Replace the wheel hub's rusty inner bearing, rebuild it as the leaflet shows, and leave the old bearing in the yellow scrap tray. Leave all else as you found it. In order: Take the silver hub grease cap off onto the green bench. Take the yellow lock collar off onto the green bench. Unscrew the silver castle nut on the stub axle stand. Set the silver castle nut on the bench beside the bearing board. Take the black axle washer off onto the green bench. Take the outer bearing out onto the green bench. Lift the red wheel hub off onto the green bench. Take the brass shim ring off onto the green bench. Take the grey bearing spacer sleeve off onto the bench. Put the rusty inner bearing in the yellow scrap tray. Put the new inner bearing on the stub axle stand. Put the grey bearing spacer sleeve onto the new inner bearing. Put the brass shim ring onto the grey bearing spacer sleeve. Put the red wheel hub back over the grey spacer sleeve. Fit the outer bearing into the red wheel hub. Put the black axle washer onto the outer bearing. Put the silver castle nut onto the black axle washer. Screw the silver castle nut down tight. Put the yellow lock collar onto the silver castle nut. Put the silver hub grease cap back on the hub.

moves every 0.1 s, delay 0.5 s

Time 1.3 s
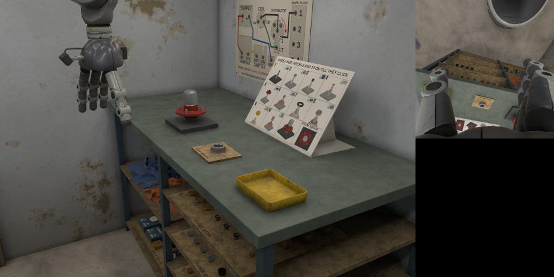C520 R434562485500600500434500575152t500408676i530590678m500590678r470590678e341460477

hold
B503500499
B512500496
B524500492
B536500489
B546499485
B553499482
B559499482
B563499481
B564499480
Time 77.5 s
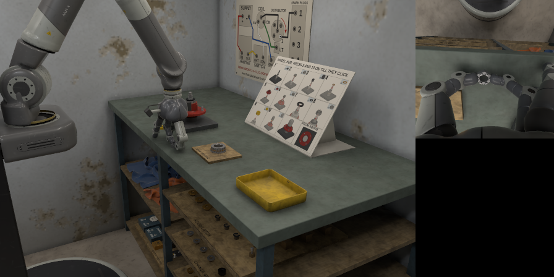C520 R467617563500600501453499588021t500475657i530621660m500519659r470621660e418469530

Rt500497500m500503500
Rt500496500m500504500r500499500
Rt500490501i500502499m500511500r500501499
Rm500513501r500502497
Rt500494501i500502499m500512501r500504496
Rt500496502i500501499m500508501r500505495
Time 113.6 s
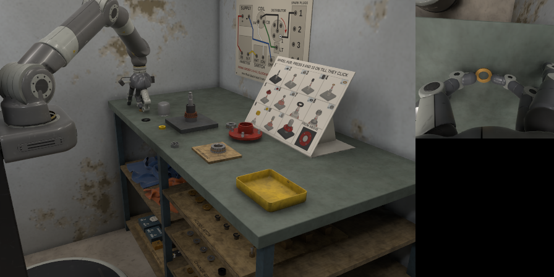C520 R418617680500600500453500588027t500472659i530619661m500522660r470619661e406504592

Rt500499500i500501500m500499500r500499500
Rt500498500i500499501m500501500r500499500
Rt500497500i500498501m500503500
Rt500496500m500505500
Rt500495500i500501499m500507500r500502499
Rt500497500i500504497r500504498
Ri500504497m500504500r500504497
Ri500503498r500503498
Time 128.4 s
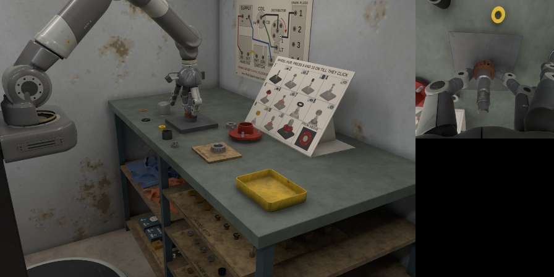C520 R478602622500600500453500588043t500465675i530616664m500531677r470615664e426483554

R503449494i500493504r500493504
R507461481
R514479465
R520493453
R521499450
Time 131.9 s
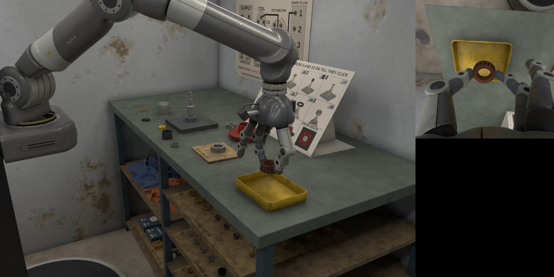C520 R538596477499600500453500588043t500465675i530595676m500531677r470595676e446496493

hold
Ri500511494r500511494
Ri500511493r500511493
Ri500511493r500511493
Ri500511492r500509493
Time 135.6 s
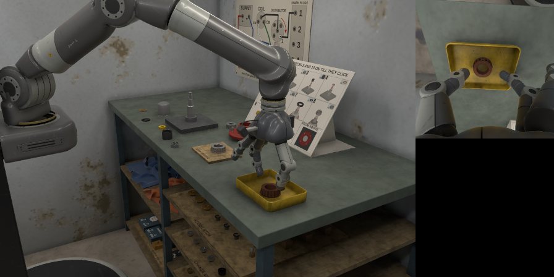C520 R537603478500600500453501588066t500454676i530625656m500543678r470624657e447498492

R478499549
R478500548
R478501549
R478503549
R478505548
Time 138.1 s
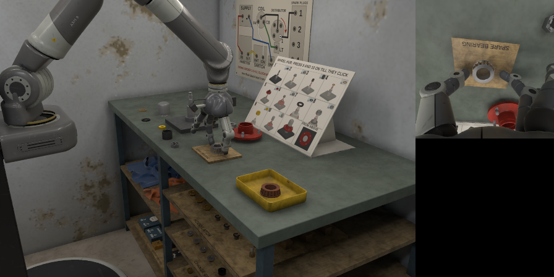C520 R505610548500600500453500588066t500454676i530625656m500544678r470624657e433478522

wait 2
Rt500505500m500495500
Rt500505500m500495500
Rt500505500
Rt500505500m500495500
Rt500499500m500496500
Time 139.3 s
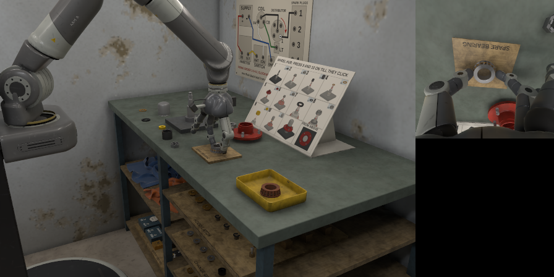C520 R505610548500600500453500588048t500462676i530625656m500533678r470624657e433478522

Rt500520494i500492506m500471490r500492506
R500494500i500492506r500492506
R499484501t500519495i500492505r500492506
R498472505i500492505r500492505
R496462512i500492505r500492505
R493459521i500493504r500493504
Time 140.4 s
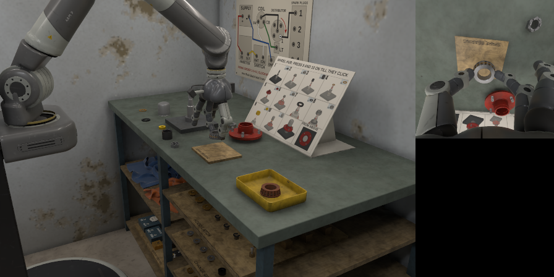C520 R503594553500600500453500588042t500465675i530605671m500531677r470605672e425472523

R485482544
R485484544i500498501r500497501
R484486545
R483488546
R483490547
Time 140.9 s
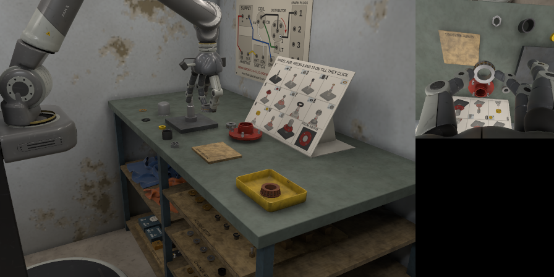C520 R495579574500600500453500588042t500465675i530596675m500531677r470598675e417469529

R483493547
R484498546
R485501545
R487506537
R491512525
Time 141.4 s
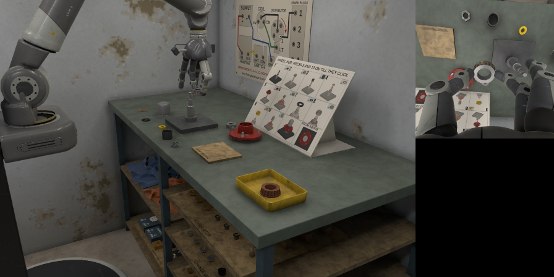C520 R486571599500600500453500588042t500465675i530595676m500531677r470595676e416470538

R495512512
R498506504
hold
hold
hold
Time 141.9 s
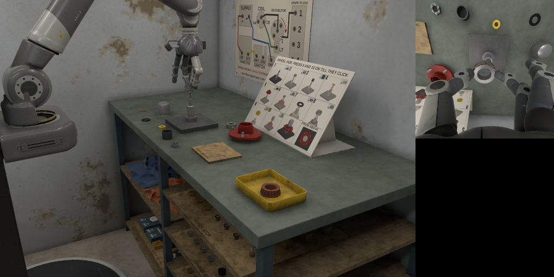C520 R479574621500600499453500588042t500465675i530594676m500531677r470595676e418475549

hold
R500514499
R501528499
R501533500
R500528500
R499521500
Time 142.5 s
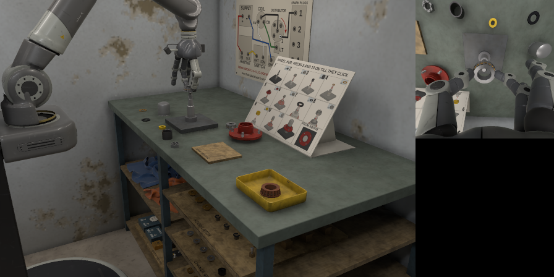C520 R478575622500600500453500588042t500465675i530594676m500531677r470595676e419475549

R499516499
R500518499
R500521500
R500520500
R500515500
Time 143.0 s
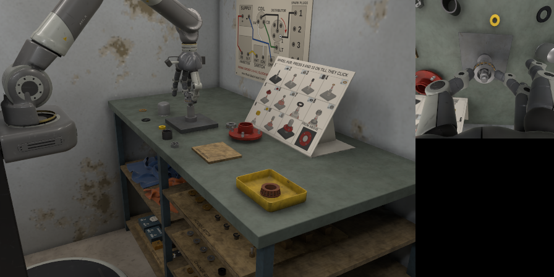C520 R478589622500600500453500588042t500465675i530594676m500531677r470595676e423479552

R500509500
R500506500
hold
hold
hold
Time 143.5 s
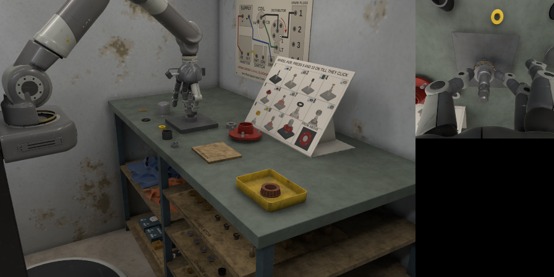C520 R478599622500600500453500588042t500465675i530594676m500531677r470595676e425482554

Rt500515496m500478493
Rt500505499m500492498
Rt500499500m500501500
Rt500498500m500502500
Rt500497500m500503500
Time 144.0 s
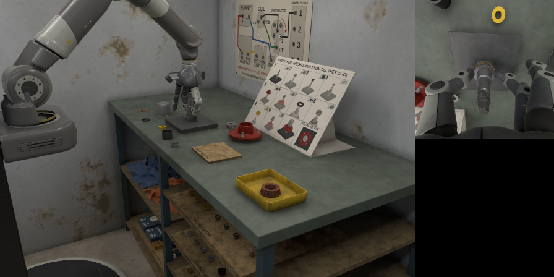C520 R478602622500600500453500588043t500465675i530594676m500531677r470595676e426483554

Rt500496500m500503500
Rt500491500i500514493m500508500r500514493
Rt500494500i500520489r500517491
Ri500522486r500516490
Ri500516489r500515489
R500498499i500511492r500513490
R500488499i500506495r500510492
R500475500m500501501
R499462500i500503497
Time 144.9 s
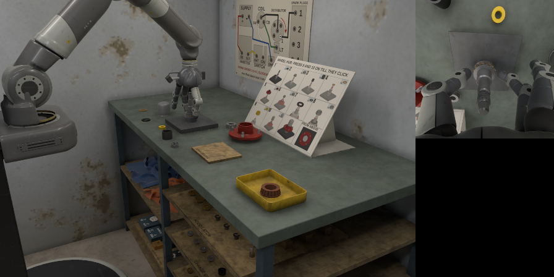C520 R478602622500600500453500588059t500457675i530606671m500539678r470606671e426483554

R499453499r500501499
R498450496500498500500
R495456490500496500500
R486479475499492501500
R478503461499487501500
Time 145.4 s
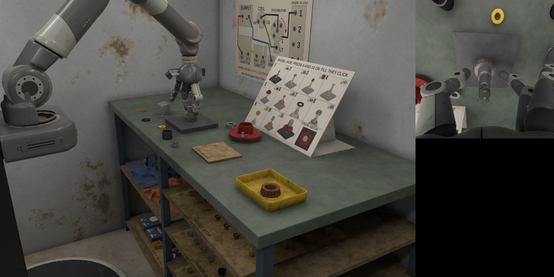C520 R478594622500600500453500588062t500456675i530622660m500542678r470624658e423479552

R476517456500485500500
R476523457500485500500
R478527459499486501500
R479530461499486501500
R481533466500486501500
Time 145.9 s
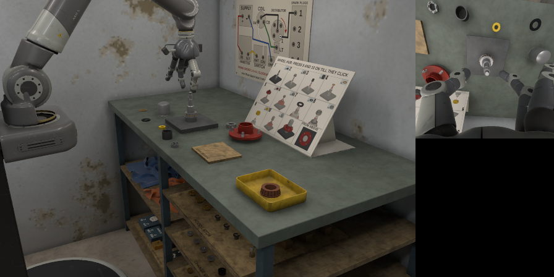C520 R474576614500600500444500583063t500456675i530622660m500542678r470624657e413469542

R484535472500487500500
R490532482500490500500
R496524492500493500500
R499512498
hold
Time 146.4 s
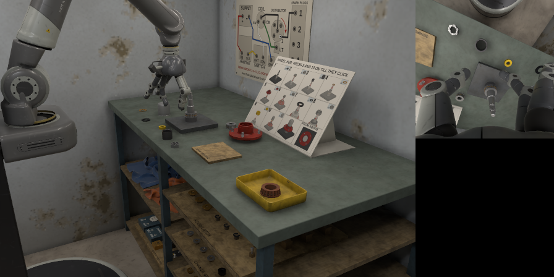C520 R462590591500600500423500564063t500456675i530622660m500542678r470624657e406463532

hold
R500500500
R500502500t500503501i500503497m500497500
R500511500t500505500i500502498m500492499r500499501
R500519500t500502500i500503497m500497499r500501500
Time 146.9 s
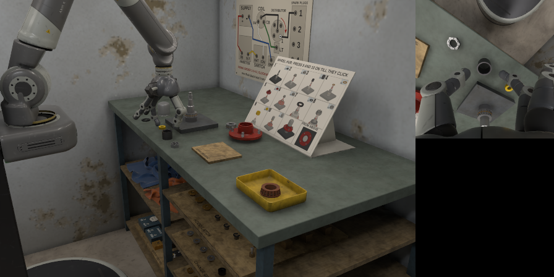C520 R458603585500600501415500553063t500456675i530622660m500542678r470624657e409465532

R500519500t500507499i500502498m500490498r500498502
R499513499t500499500i500505496m500502500r500501500
R500506500500500500500t500499500m500503501
Ri500503497
hold
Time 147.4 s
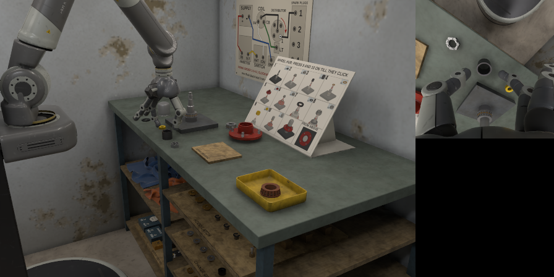C520 R458604584500600501415500553058t500458676i530621660m500539678r470624657e411466533

hold
Rt500504500m500496500
Rm500495500
Rt500504500m500495500
Rt500504500m500495500
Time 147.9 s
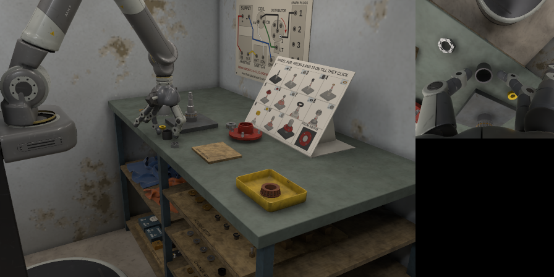C520 R458611585500600500415500553055t500460676i530625657m500538678r470624657e415468535

Rt500504500m500495500
Rt500504500m500495500
Rt500504500m500495500
Rt500504500m500495500
Rt500504500m500495500
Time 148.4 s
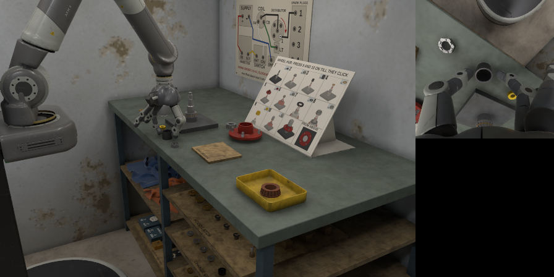C520 R458611585500600500415500553048t500463676i530624657m500534678r470624658e415468535

Rt500499500m500499500
Rt500503499i500499501m500494498r500500499
Rt500506498i500493506m500489496r500497503
Rt500510497m500485495r500493506
Ri500492506r500492507
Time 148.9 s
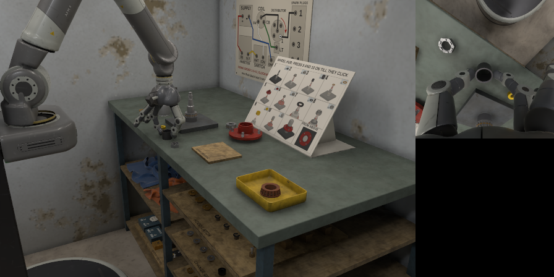C520 R458611585500600500415500553036t500468676i530624657m500527678r470624658e415468535

R500498500i500492506r500491507
R500489500500501500500i500492506r500492505
R501478502500503500500i500492505r500495503
R504468508500507500500i500492505
R508461515499511500500i500492505r500502499
R512459522499512500500i500492505
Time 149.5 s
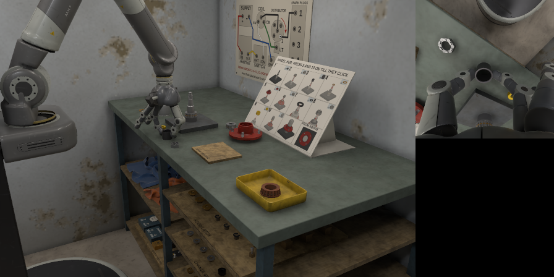C520 R458611585500600500415500553033t500469675i530616664m500525678r470615665e414468535

R515461526500512500500i500492504
R517464530500512500500
R518467533500512501500
R519471535500512500500i500497501
R521474536500512500500
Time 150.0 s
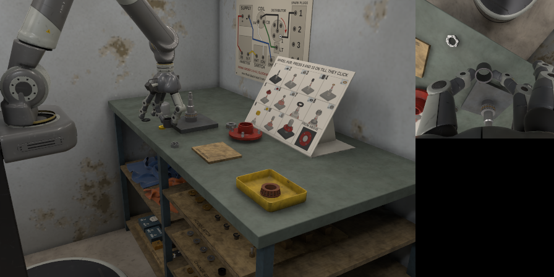C520 R460597588500600500421500561033t500469675i530605671m500525678r470603673e408464533

R521478538500511500500
R521485537500511500500
R515499528500509500500
R509509516500506499500
R504508507
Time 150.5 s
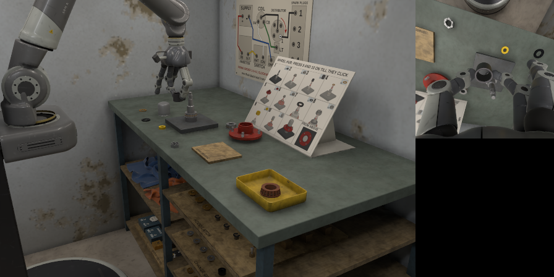C520 R470577607500600500439500579033t500469675i530596676m500525678r470607671e411468540

hold
hold
R500499499501500500500
hold
hold
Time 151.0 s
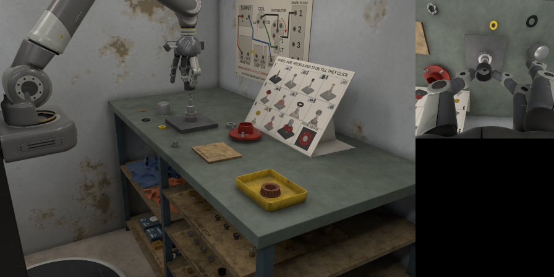C520 R478574622500600499453501588033t500469675i530595676m500525678r470608671e419475550

R500515500
R500530501
R501534501
R500527500
R499520500
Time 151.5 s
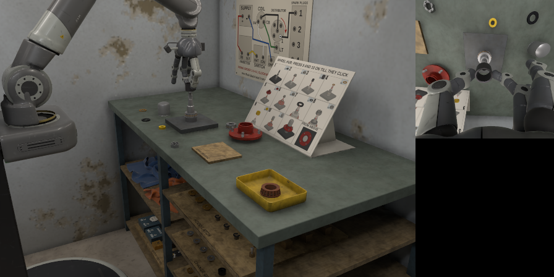C520 R478574622500600500453500588033t500469675i530595676m500525678r470608671e418475549

R500516500
R500515500
R500515499
R500512500
R500508500
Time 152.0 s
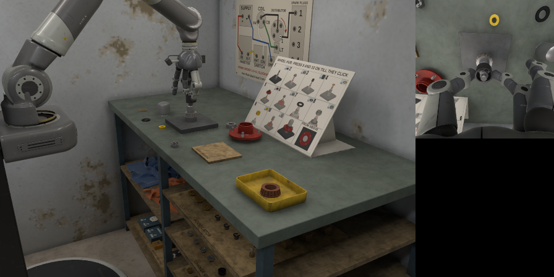C520 R478588622500600500453500588033t500469675i530595676m500525678r470608671e422479552

R500503500
hold
hold
Rt500509498m500487496
Rt500501502i500504498m500498501r500503498
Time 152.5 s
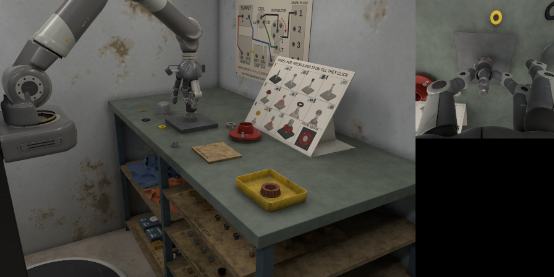C520 R478596622500600500453500588033t500469675i530595676m500525678r470608671e424481553

Rt500477508i500514493m500517505r500509494
Rt500453505i500517491m500540506
R500501500t500448499i500520487m500555501r500513489
Rt500460495i500516489m500544496
Rt500476494i500512490m500528494r500509492
Ri500507494m500514496
Rt500495498r500507494
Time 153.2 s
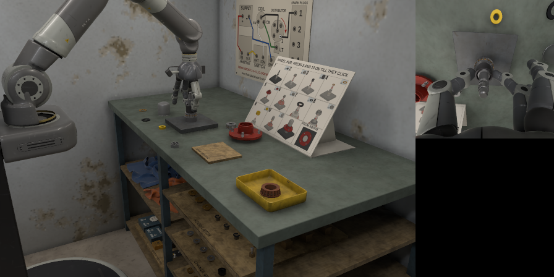C520 R478596622500600500453500588052t500458680i530604672m500534681r470612668e425481553

R500498500t500501498m500497499
R500489500t500510499m500488500
R500478500t500510499
R500465500t500510499m500490499
R499456501t500508499m500490499
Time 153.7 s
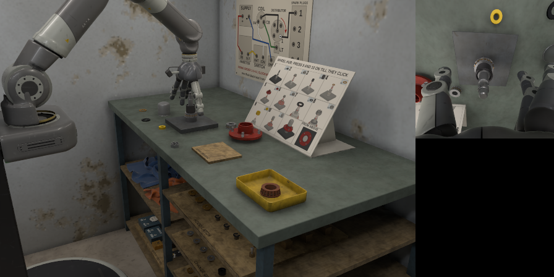C520 R478596622500600500453500588152t500410677i530624658m500589679r470619662e425481553

R493456506t500507500m500489500
R486462514t500506500m500488500
R475478524t500507500m500488500
R468494532t500507500m500488500
R465505535t500508500m500488500
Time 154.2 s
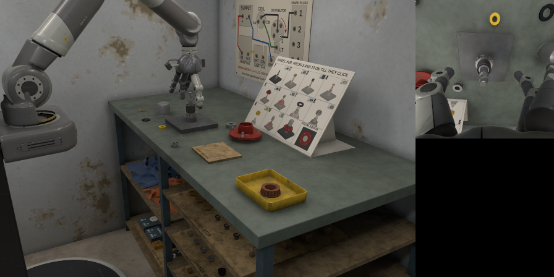C520 R478587622500600500453500588133t500420676i530625657m500577679r470624657e422478551

R464509535t500508500m500488500
R464511534t500509500m500488495
R465513534t500509500m500488490
R466516534t500510500m500487483
R466517534t500510500m500489487
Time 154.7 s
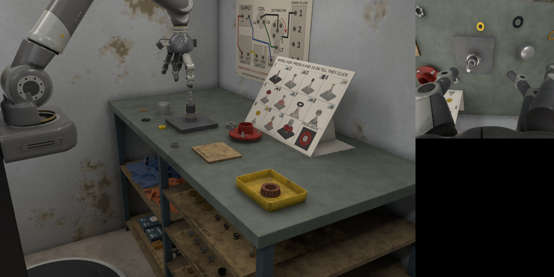C520 R466572634500600500453500588102t500431676i530625657m500557678r470624657e414475555

R466519533t500510499m500497492
R467521532t500511493m500497498
R467523531t500512488
R469524530t500512484
R470528529t500510490
